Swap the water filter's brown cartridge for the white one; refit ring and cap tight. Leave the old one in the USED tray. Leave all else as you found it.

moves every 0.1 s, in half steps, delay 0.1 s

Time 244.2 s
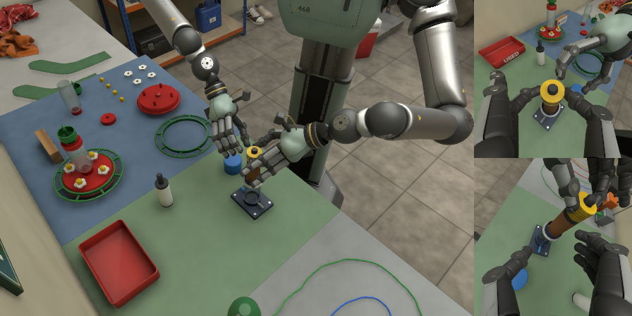C550 R501673404540564435447458426069t500456645i523543646m500543647r477543647e429609512 L510661389420557519523500597030t500524644i523416643m500476647r477416643e631647399

R508478488511544436500
R506482490509532449500
R505486493506522462500
R503492497502512479500
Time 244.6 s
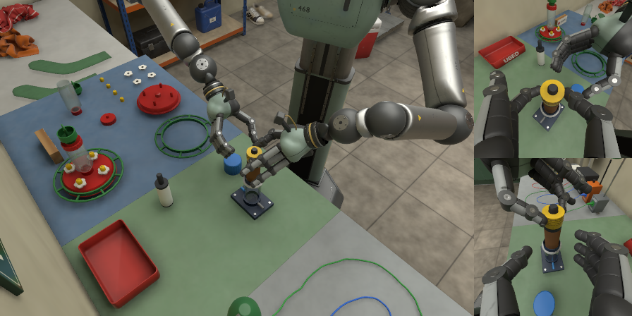C550 R502668401545551426416495445069t500456645i523543646m500543647r477543647e429614518 L510661389420557519523500597030t500524644i523416643m500476647r477416643e631647399

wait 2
R502498502
hold
R504498501 L505498503
R506498499
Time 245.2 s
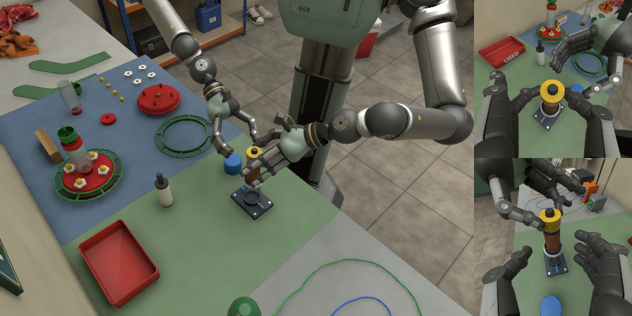C550 R502667401545548425414500448069t500456645i523543646m500543647r477543647e430615519 L510661389420557519523500597030t500524644i523416643m500476647r477416643e631647399

hold
hold
hold
R512506487t500503500i500496500m500497500r500497500
R521516473t500507500i500493500m500493500r500493500e507512456
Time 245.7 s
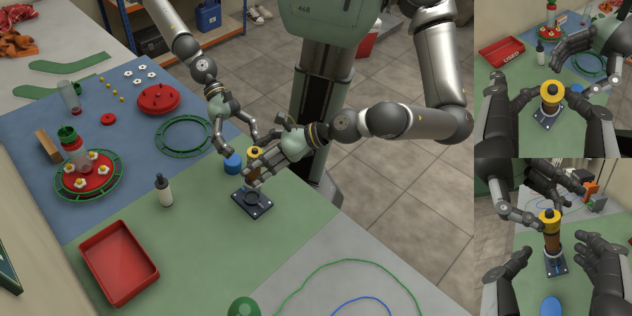C550 R503667401545549425414500448069t500456645i523543646m500543647r477543647e430615518 L510661389420557519523500597030t500524644i523416643m500476647r477416643e631647399

R525522464t500510500i500490500m500490500r500490500
R524522462t500512500i500489500m500489500r500489500
R522520469t500512500i500488500m500488500r500488500
R518512478500500500500t500512500i500488500m500488500r500488500 L502496502
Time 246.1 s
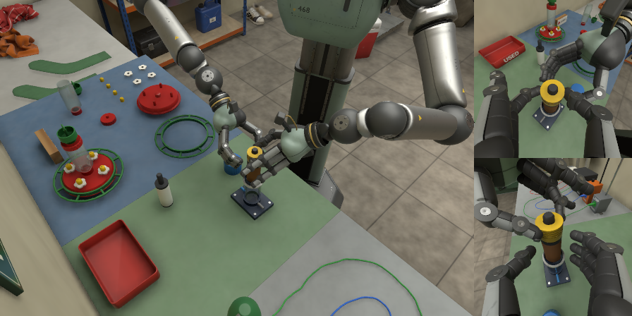C550 R507672393545549425415500448052t500464645i523534646m500534647r477534647e431619509 L510661389420558519523500597030t500524644i523416643m500476647r477416643e631647399

R510504490t500512500i500488500m500488500r500488500
Rt500504499i500499500m500498499r500498499
Rt500517494i500494498m500493497r500493497
Rt500532484i500486495m500484494r500486494
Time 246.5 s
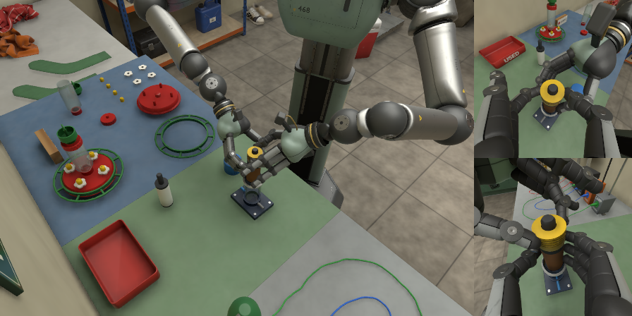C550 R510674390546549425415500448034t500473646i523524647m500525647r477523647e433621505 L510661389420557519523500597030t500524644i523416643m500476647r477416643e631647399

Rt500541476i500480492m500478492r500480492
Rt500539478m500478492
Rt500540477i500478492m500475491r500478492
R498498502t500539478 L505496503
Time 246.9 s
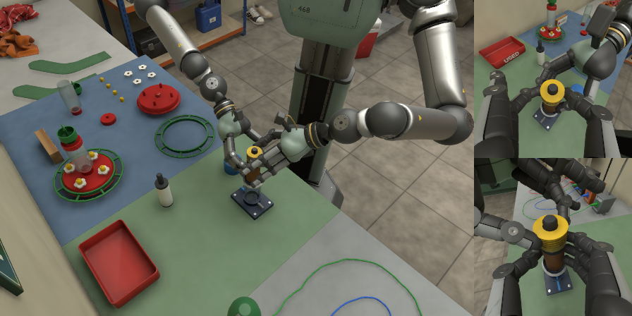C550 R510674390546549425415500448031t500476644i523522646m500524646r477522645e433621505 L510661389420557519523500597030t500524644i523416643m500476647r477416643e631647399

L505488503
L504476501
L502462502
L502452502t500461479m500558454
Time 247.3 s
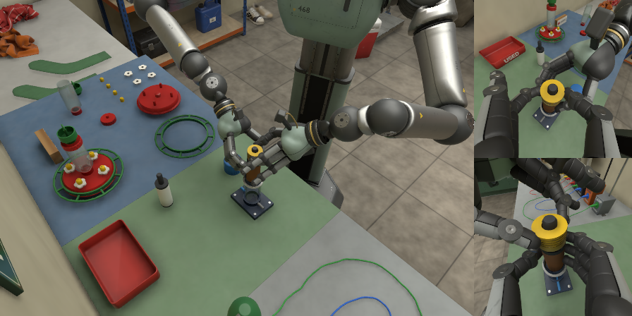C550 R510673390546548425415500448030t500476644i523522646m500524646r477522645e433621505 L510659389421558519523499597030t500524644i523416643m500476647r477416643e631647398

L502446500e499464478
L502448500e507454474
L502456500e502464479
L504468501
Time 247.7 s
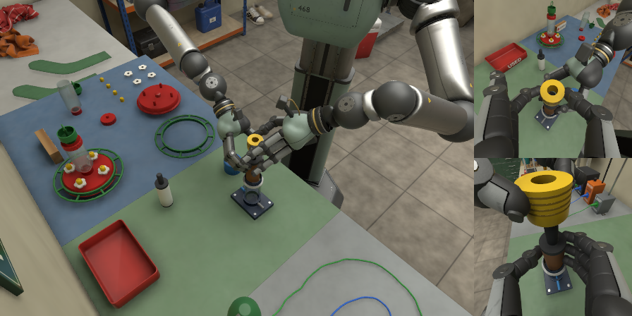C550 R509674390545549425415500448030t500476644i523522646m500524646r477521645e433621505 L510649389420557519523500597030t500524644i523416643m500476647r477416643e631640394

L503484503
hold
hold
hold
hold
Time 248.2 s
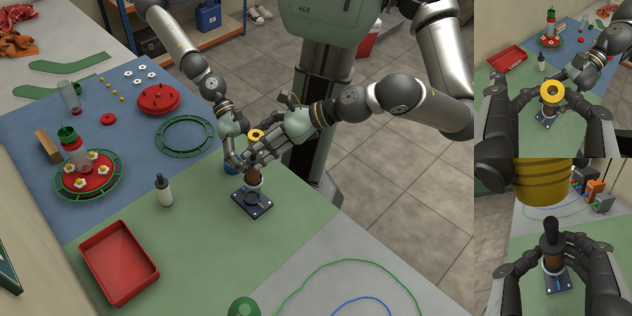C550 R509674390546549425415500448030t500476644i523522646m500524646r477521645e433621505 L510646389420558519523500597030t500524644i523416643m500476647r477416643e631637393

hold
hold
L500500502
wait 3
L534498495
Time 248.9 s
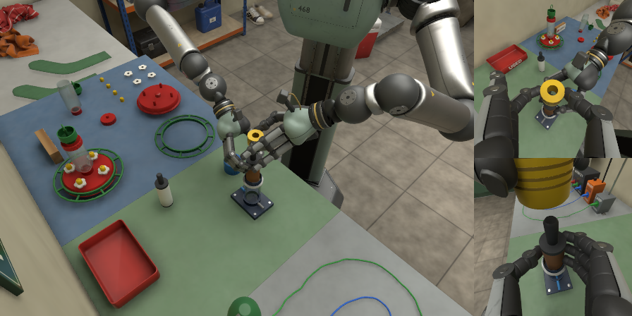C550 R509674390546549425415500448030t500476644i523522646m500524646r477521645e433621505 L510646389420558519523500597030t500524644i523416643m500476647r477416643e630637393

R500492500 L564498486e564484504
R502470500 L584506480e586476508
R500442500 L588518479e586484518
R486424493500504500500 L584532480
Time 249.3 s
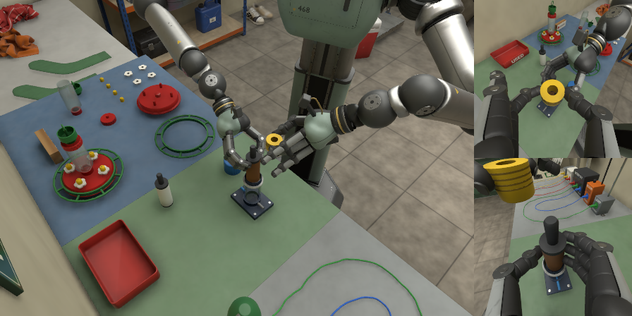C550 R509670390546549426415501448030t500476644i523522646m500524646r477521645e432620505 L524648386421558519523500597030t500524644i523416643m500476647r477416643e642635394

R468422484500508500500 L578544481
R443456472500512500500 L572550482
R420492460500518500500e498488498 L569552481
R408508453500520500500 L566550482e546504531
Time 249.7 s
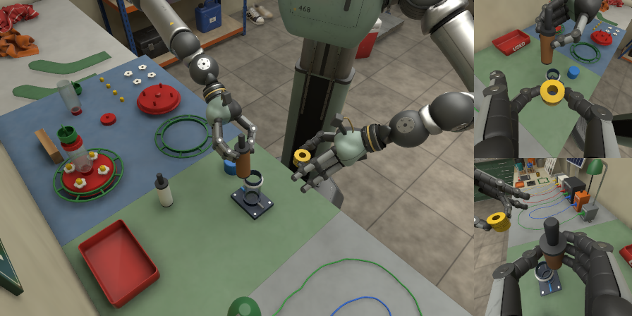C550 R500658384540549422411501455030t500477644i523522646m500525646r477521645e431613506 L541658381420557519523500597030t500524644i523416643m500476647r477416643e659634401

R408512453498520500500t500538479i500477491m500474490 L556540486
R408512455498522500500 L543532491
R409512456500522500500 L531522493
R406512455500522500500 L518512496
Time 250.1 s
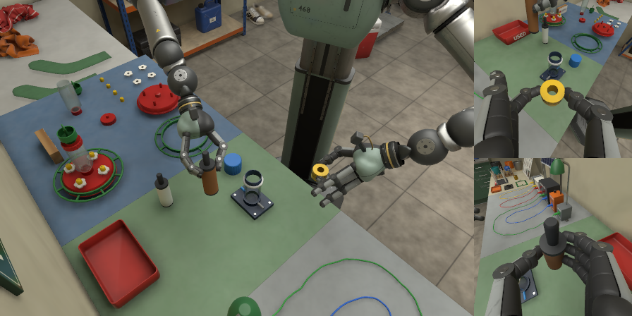C550 R479661373527548417405501469030t500477644i523522646m500525646r477521645e431613505 L552666378420557520523499597030t500524644i523416643m500476647r477416643e668634407

R408514455500522502500e512530479
R410512452500522502500e519550475
R408514455500522500500e523552473
R408512455498520500500e525548466
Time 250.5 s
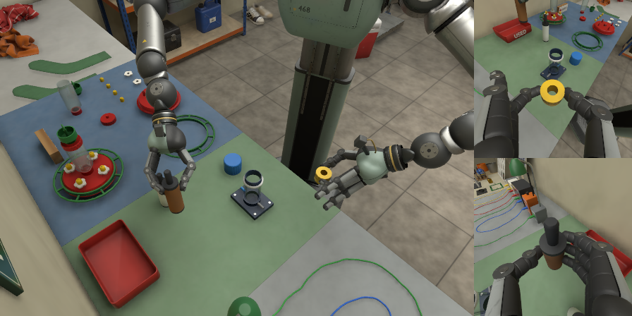C550 R459664362513549414401501485030t500477644i523522646m500525646r477521645e433620500 L553667377420557519523499597030t500524644i523416643m500476647r477416643e670634408

R408512455498522500500e530548459
R412510454500522500500e535542453
R410512454500522502500e535528445
R413518456498522502500
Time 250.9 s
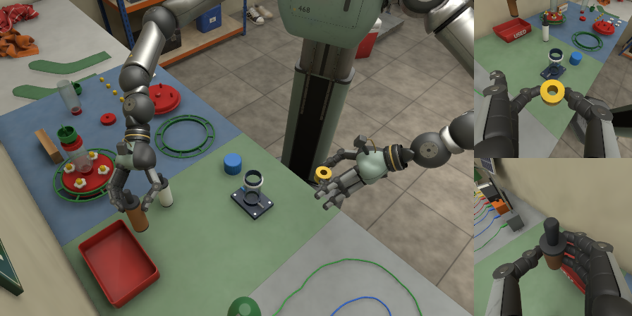C550 R438668351500549413400501501030t500477644i523522646m500525646r477521645e440630492 L553667377421558519523499597030t500524644i523416643m500476647r477416643e670634408

R417526457498522500500 L501498504
R431546464498520500500e546516437 Lt500462480m500558453
R449570474498518502500
R477584489500514502500
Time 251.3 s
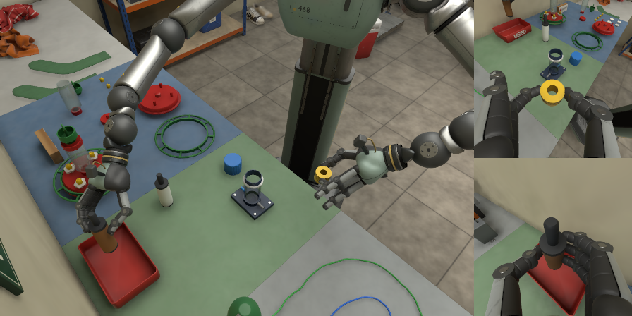C550 R421678342487549414401501516030t500477644i523522646m500525646r477521645e447632480 L553667377421557519523499597030t500524644i523416643m500476647r477416643e670634408

R493576497500512502500
R501566504498508502500
R503548503498506502500
R503530503
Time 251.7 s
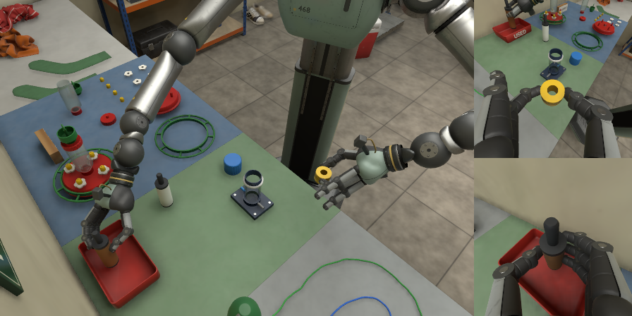C550 R419694340480549415403500523030t500477644i523522646m500525646r477521645e456638473 L553667377420557519523499597030t500524644i523416643m500476647r477416643e670634408

R503518503
R501508504
hold
hold
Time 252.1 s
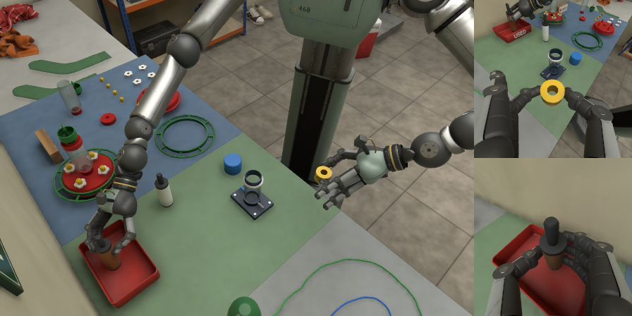C550 R419698340479549415403500524030t500477644i523522646m500525646r477521645e459640471 L553667377420557519523499597030t500524644i523416643m500476647r477416643e670634408

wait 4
L498498502
hold
hold
Rt500538480i500477490m500473489r500480493
hold
Rt500533486i500481493m500478493r500491498
Rt500512499i500506503m500493501r500507504
Rt500487507i500538505m500521505r500544504
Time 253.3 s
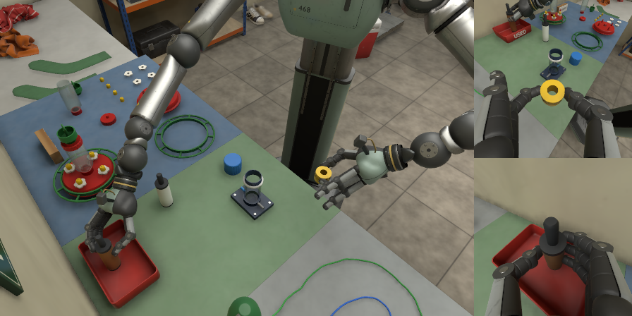C550 R419698340479549415403500524030t500476644i523522646m500525646r477521645e459640471 L553667377420557519523499597030t500524644i523416643m500476647r477416643e669634408

Rt500456504i500563494m500541502r500569491
Rt500451501i500569481m500537499r500564484
Rt500458496m500528496r500542480
Rt500477494m500516495
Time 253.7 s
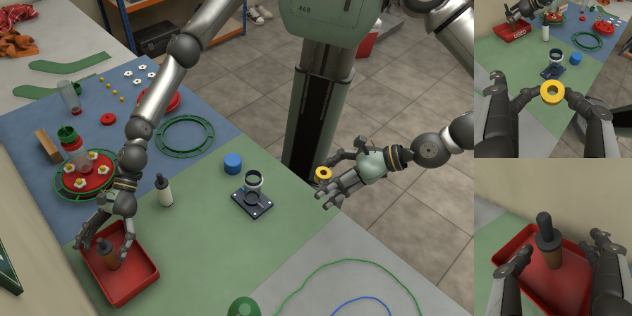C550 R419699340479549415403500524093t500448651i523579645m500558651r477581644e459640471 L553667377421557519523499597030t500524644i523416643m500476647r477416643e670634408

Rt500490496i500508493r500510492
Rt500495497i500504496m500505498r500506496
hold
Rm500501500
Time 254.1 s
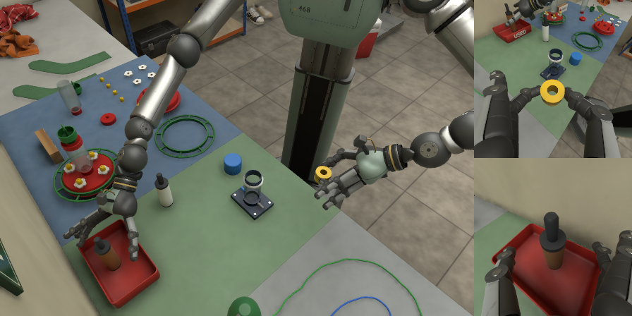C550 R419699340479549415403500524126t500427646i523601631m500573646r477601630e459640471 L553667377420557519523499597030t500524644i523416643m500476647r477416643e670634408

R501496504t500501500m500498500
R502486510t500505500m500494500
R504474520t500508500m500491500
R506460529t500510500m500490500e464500543
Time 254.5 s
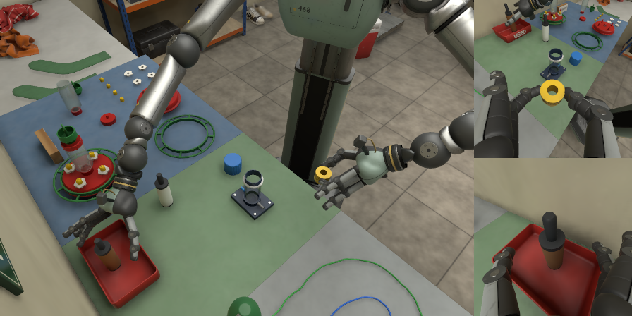C550 R419698341479549415403500524126t500427645i523602629m500571647r477603629e458640472 L553667377420557519523499597030t500524644i523416643m500476647r477416643e670634408

R510450535t500510500m500490500
R510446539500498498500t500509500m500490500
R511450541500496498500t500507500m500489500
R514458546502494500500t500506500m500489500 L500498502
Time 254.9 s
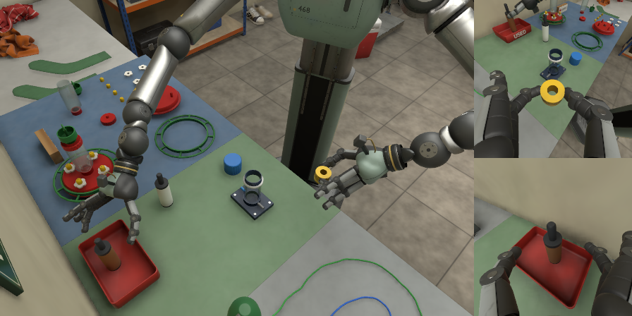C550 R421688348479549415403500524102t500439645i523603629m500559647r477603629e449640485 L553667377420557520523499597030t500524644i523416643m500476647r477416643e670634408

R517464550502490500500t500506499m500488500
R518474555502486500500t500507499m500488500 Lm500558452
R519482557504484499500t500508499m500488500e474484551
R519488559504484499500t500508500m500488500e474480551
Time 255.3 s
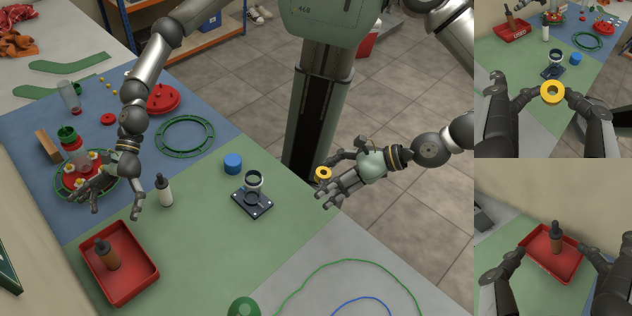C550 R424680358485550415402500517081t500446645i523603629m500545647r477603629e443639497 L553667377420557520523499597030t500524644i523416643m500476647r477416643e670634408

R521488561504482499500t500509500m500489500
R523492560506482499500t500509500m500495500
R521492561504482499500t500509500m500496500
R521492559504482499500t500509500
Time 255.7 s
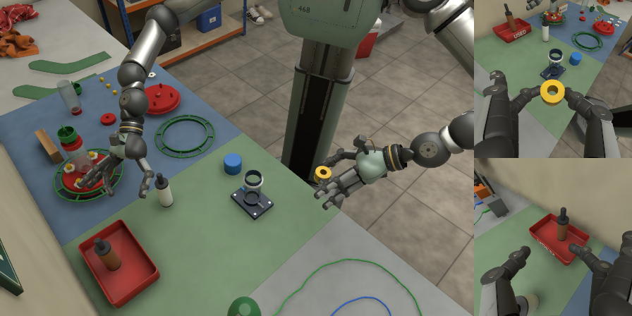C550 R428678371496553415400500505060t500454645i523603629m500533647r477603629e437635509 L553667377421557519523499597030t500524644i523416643m500476647r477416643e669634408

R521492559504482499500t500510500
R521490559504482499500t500503500i500500501m500494499
R521492559504480499500t500515497i500497503m500476493r500496503
R521492559504480501500t500502500i500500501m500501500r500500499
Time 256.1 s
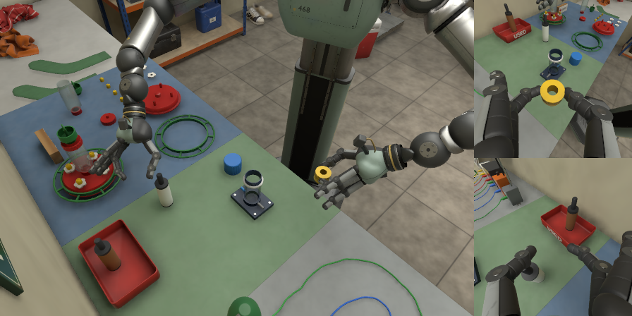C550 R433677384507555417400500492049t500464645i523603629m500530646r477603629e434631520 L553667377421557519523499597030t500524644i523416643m500476647r477416643e669634408

R521492559504482501500t500501500m500504501r500501499
R522494553504484501500t500499501i500501499m500513503e492472530
R522500542504484499500m500506501e494476520
R519504522502488500500i500502498
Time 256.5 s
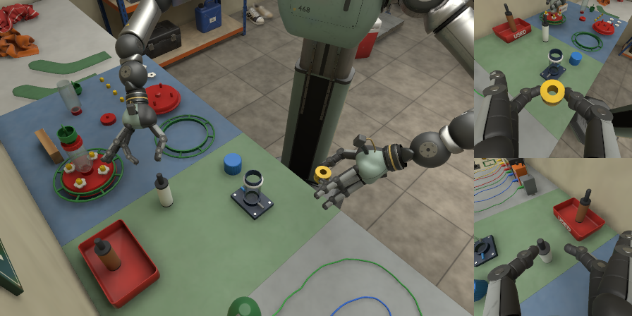C550 R438676397517558421402500478042t500467645i523601630m500527646r477603629e432625530 L553667377421557519523499597030t500524644i523416643m500476647r477416643e669634408

R515512503502492500500
R509510496
hold
R502498502
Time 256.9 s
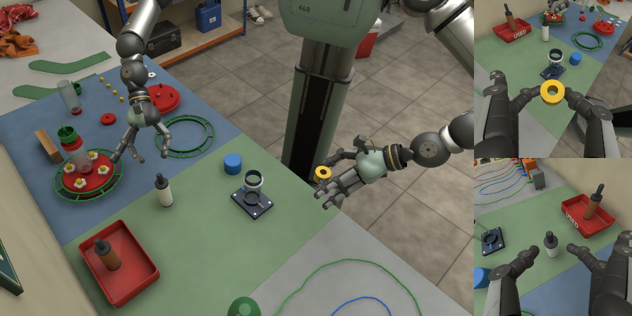C550 R441678399523559423404501472044t500468645i523601631m500530646r477603629e432624530 L553667377421558519523499597030t500524644i523416643m500476647r477416643e669634408

hold
R502498502t500501500i500502498m500499500
R506508490t500504500m500496500
R513518475t500505500m500495500
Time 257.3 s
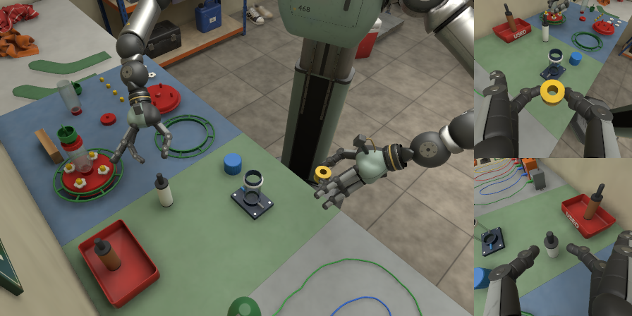C550 R441678399523559423404501472044t500468645i523601631m500530646r477603629e432624530 L553667377421557519523499597030t500524644i523416643m500476647r477416643e669634408

R517524466t500505500
R519526465t500505500m500495500
R518522469t500505500m500495500
R513516477t500505500
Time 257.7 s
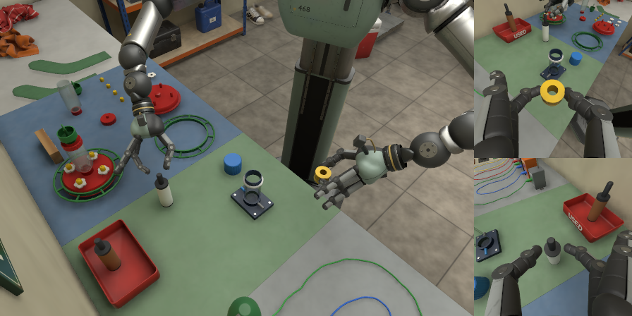C550 R444683392523559423404501472034t500473645i523600631m500525646r477603629e434629523 L553667377421558519523499597030t500524644i523416643m500476647r477416643e669634408

R508508488t500505500m500496500
Rt500505500m500496500
Rt500505500m500496500
Rt500505500m500496500
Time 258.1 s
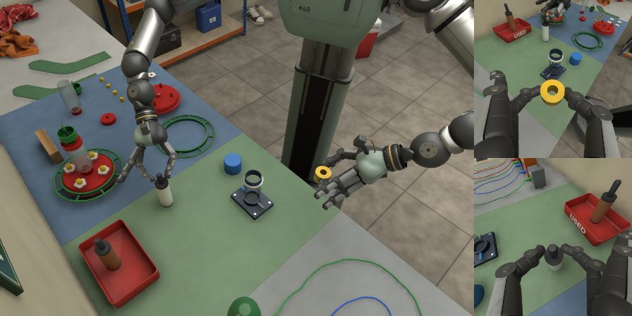C550 R446685388523559423404501472024t500479645i523600631m500520646r477603629e435632520 L553667377421557519523499597030t500524644i523416643m500476647r477416643e669634408

Rt500505500m500496500
Rt500505500m500496500
Rt500505500m500496500
Rt500501500m500499500
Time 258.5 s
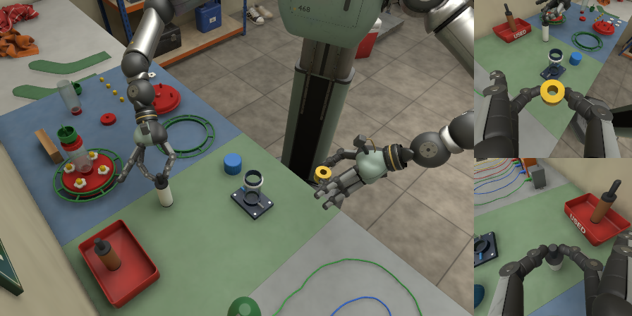C550 R446685388523559423404501472014t500484645i523600631m500516646r477603629e435632520 L553667377421557519523499597030t500524644i523416643m500476647r477416643e669634408

Rt500506498i500501499m500490496r500498502
Rt500513494i500499501m500478490r500494505
Rt500520490i500495504m500469483
R500498502i500493505m500471484r500494505
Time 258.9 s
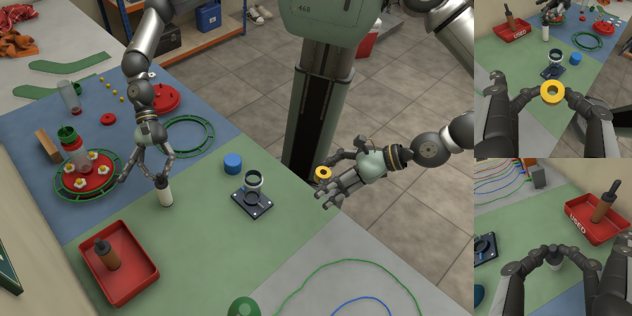C550 R446686389523559423404501472011t500485645i523599632m500514646r477601630e435632520 L553667377421557519523499597030t500524644i523416643m500476647r477416643e669634408

Rt500520490i500493505m500471484r500494505 Lt500462481m500558451
R500482502i500493505r500494505
R500460502500498500500i500493504r500493505
R500434502500494500500t500519491i500493504r500493504
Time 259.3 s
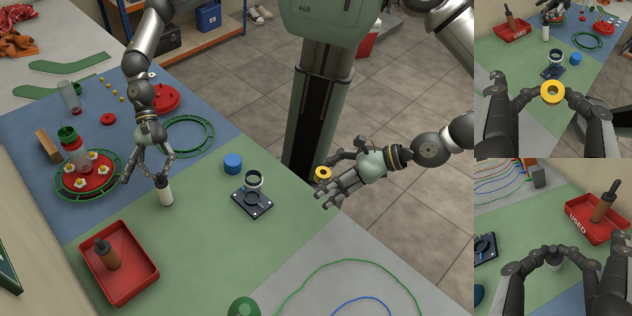C550 R446685389523559423404501472009t500486644i523592638m500513646r477594636e435631520 L553667377421557519523499597030t500524644i523416643m500476646r477416643e669634408

R500414502500490500500
R500400502500484500500i500494503r500495503
R502398502500478500500i500494503r500493504
R514396499500474500500e488454466
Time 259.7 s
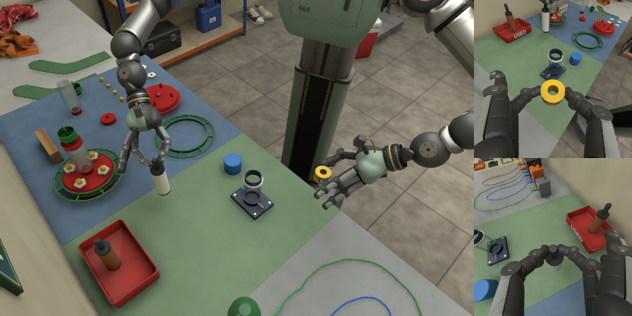C550 R446668389529559425406501465009t500486644i523584642m500513646r477587641e432625519 L553667377421557519523499597030t500525645i523416643m500477646r477416643e669634408

R535406501500470500500i500496502
R562436501500470500500
R590470501500470500500
R603494502500472500500
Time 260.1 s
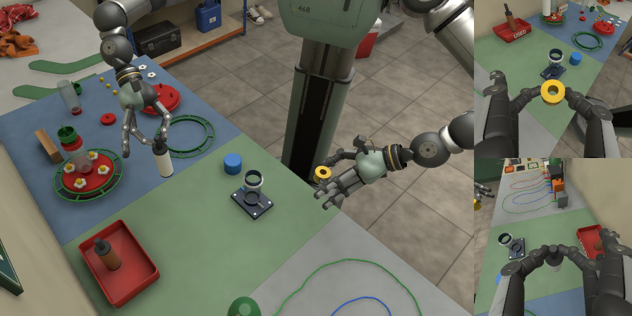C550 R453649388544559433416500446009t500486644i523579645m500513646r477581644e431617512 L553667377421558519523499597030t500525645i523416643m500477646r477416643e669634408

R605500502500472500500
R607502501500472498500
R605504502500474498500
R605504502500474500500
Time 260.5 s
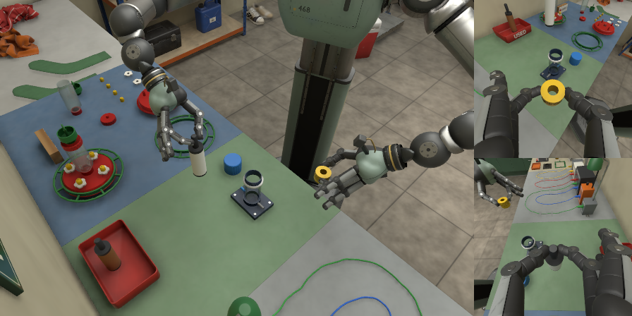C550 R476648389557559443429500429009t500486644i523578645m500513646r477581644e433619504 L553667377421557519523499597030t500525645i523416643m500477646r477416643e669634408

R603502502500474500500e517506447
R593502502500476500500e516502453
R578502501500480500500
R560500501500486500500
